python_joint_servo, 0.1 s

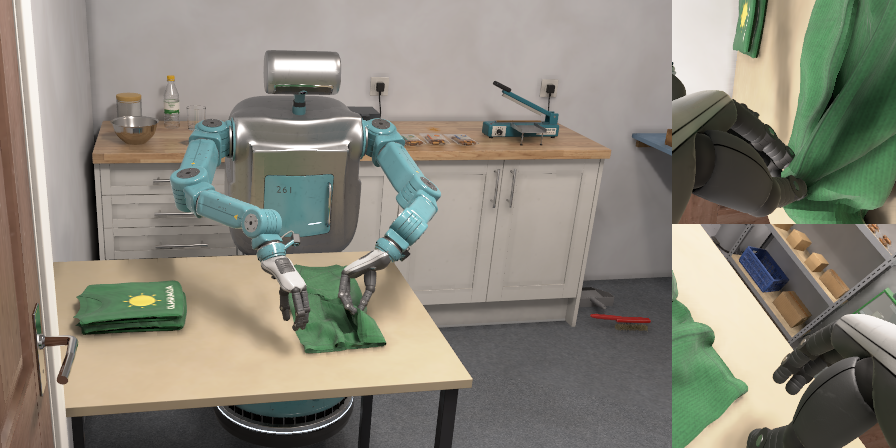R joints 92 19 -79 56 62 -49 23, 746 -111 68, 11 4 -99, 94 33 12, 45, tips 15 17 124, 21 77 126, 4 77 125. L joints 84 12 -58 46 92 -60 -95, 711 40 67, 53 -15 -84, 24 97 -3, 0, tips 15 -41 124, 21 -54 125, 4 -53 125. Torso joints 205. Base. Camera 2232 -377 856, -91 22 -35, 21 98 5
right.servo_j([1.609, 0.324, -1.384, 0.978, 1.078, -0.851, 0.405])
right.gripper.move(0.045)
right.move_thumb(0.015, 0.017, 0.124)
right.move_index(0.021, 0.077, 0.126)
right.move_middle(0.004, 0.077, 0.125)
left.servo_j([1.468, 0.202, -1.011, 0.811, 1.610, -1.050, -1.658])
left.gripper.move(0.000)
left.move_thumb(0.015, -0.041, 0.124)
left.move_index(0.021, -0.054, 0.125)
left.move_middle(0.004, -0.053, 0.125)
torso.move(0.205)
base.move(0.000, 0.000, 0.000)

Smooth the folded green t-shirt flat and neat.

right.move_middle(0.004, 0.078, 0.125)
left.servo_j([1.456, 0.199, -1.024, 0.831, 1.586, -1.021, -1.639])
left.move_thumb(0.015, -0.047, 0.122)
left.move_index(0.020, -0.049, 0.123)
left.move_middle(0.004, -0.053, 0.124)
